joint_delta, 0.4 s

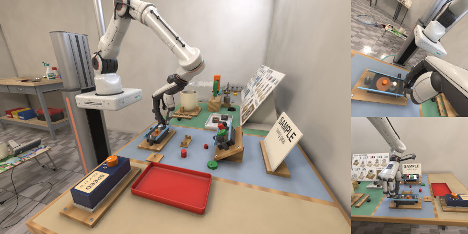R joints 18 41 91 -33 104 149, 490 -161 70, -1 -2 -100, -95 32 1, 14, tips 23 48 176, 34 81 178, 9 84 179, -14 58 83, -30 57 75. Torso joints 559. Base. Camera 775 -805 340, -31 89 -34, 95 32 -3

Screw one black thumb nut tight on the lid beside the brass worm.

R515501495526502516504t500497500i500503500m500502500r500500503l501499502 B500500500
